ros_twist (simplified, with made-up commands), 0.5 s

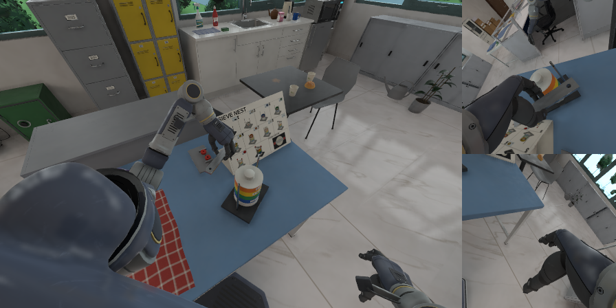R 353 -266 902, 0 1 -100, 100 0 0, 96, tips 15 -12 123, 21 102 125, 4 107 125, -12 107 122, -28 105 102. L 449 282 1037, 0 0 -100, -1 100 0, 23, tips 15 -29 124, 24 -67 125, 6 -67 125, -10 -43 56, -22 -42 50. Base. Head 30 48. Camera 101 41 1510, 58 33 -75, 50 -87 0

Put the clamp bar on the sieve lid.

right_twist: {linear: {x: 0.000, y: 0.000, z: 0.000}, angular: {x: 0.00, y: 0.00, z: 0.00}}
right_gripper: {position: 0.096}
right_thumb: {thumb_x: 0.000, thumb_y: 0.000, thumb_z: 0.000}
right_index: {index_x: 0.000, index_y: 0.000, index_z: 0.000}
right_middle: {middle_x: 0.000, middle_y: 0.000, middle_z: 0.000}
right_ring: {ring_x: 0.000, ring_y: 0.000, ring_z: 0.000}
right_little: {little_x: 0.000, little_y: 0.000, little_z: 0.000}
left_twist: {linear: {x: 0.008, y: -0.128, z: 0.003}, angular: {x: 0.01, y: 0.00, z: -0.09}}
left_gripper: {position: 0.008}
left_thumb: {thumb_x: 0.000, thumb_y: 0.000, thumb_z: 0.000}
left_index: {index_x: 0.000, index_y: 0.000, index_z: 0.000}
left_middle: {middle_x: 0.000, middle_y: 0.000, middle_z: 0.000}
left_ring: {ring_x: 0.000, ring_y: 0.000, ring_z: 0.000}
left_little: {little_x: 0.000, little_y: 0.000, little_z: 0.000}
cmd_vel: {linear: {x: 0.000, y: 0.000}, angular: {z: 0.000}}
head: {pan: 0.00, tilt: 0.00}
